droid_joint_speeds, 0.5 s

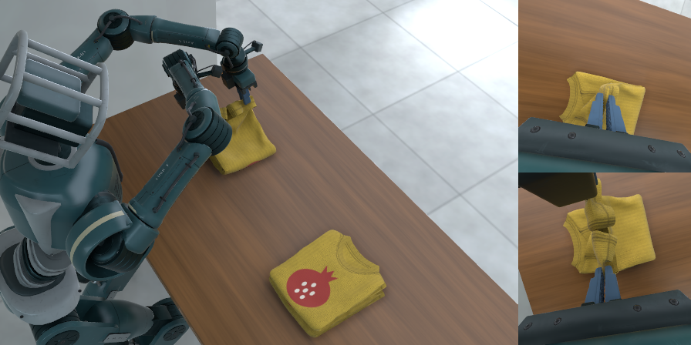R joints 120 -8 -109 78 107 -77 82, 460 101 927, 28 -7 -96, -4 -100 7, 4. L joints 108 20 -103 69 -77 79 46, 594 95 928, 19 -8 -98, -3 -100 8, 7. Torso joints 267. Base. Camera -117 -928 2132, 38 50 -78, 82 -57 4

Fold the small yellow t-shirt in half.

[-0.17, -0.30, -0.10, -0.34, -0.03, -0.12, -0.06, 0.94, -0.19, 0.21, 0.05, 0.06, 0.05, -0.20, -0.15, 0.94, 0.000, 0.000, 0.000, 0.000]
